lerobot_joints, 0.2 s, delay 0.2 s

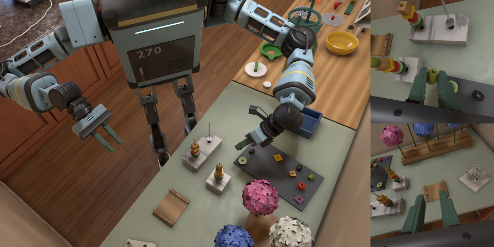R joints 52 77 -36 138 -120 47 28, 449 -242 291, 67 47 -58, 57 -82 0, 24. L joints 86 45 -83 84 116 -69 53, 492 174 133, -18 -61 -77, -47 74 -48, 18. Torso joints 475. Base. Camera 941 -108 972, -59 11 -80, 28 96 -7
{"right_j1.pos": 51.7, "right_j2.pos": 76.6, "right_j3.pos": -35.5, "right_j4.pos": 137.8, "right_j5.pos": -120.3, "right_j6.pos": 47.3, "right_j7.pos": 28.1, "right_grip.pos": 22, "left_j1.pos": 86.2, "left_j2.pos": 45.4, "left_j3.pos": -82.6, "left_j4.pos": 84.0, "left_j5.pos": 115.6, "left_j6.pos": -69.1, "left_j7.pos": 52.8, "left_grip.pos": 16, "t1.pos": 475.3, "forward.pos": 0.0, "left.pos": 0.0, "turn_left.pos": 0.0}

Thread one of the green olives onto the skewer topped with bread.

{"right_j1.pos": 51.7, "right_j2.pos": 76.6, "right_j3.pos": -35.6, "right_j4.pos": 137.8, "right_j5.pos": -120.3, "right_j6.pos": 47.3, "right_j7.pos": 28.1, "right_grip.pos": 22, "left_j1.pos": 83.9, "left_j2.pos": 47.0, "left_j3.pos": -82.0, "left_j4.pos": 87.9, "left_j5.pos": 123.8, "left_j6.pos": -62.6, "left_j7.pos": 64.0, "left_grip.pos": 14, "t1.pos": 475.5, "forward.pos": -0.2, "left.pos": -0.2, "turn_left.pos": 0.0}
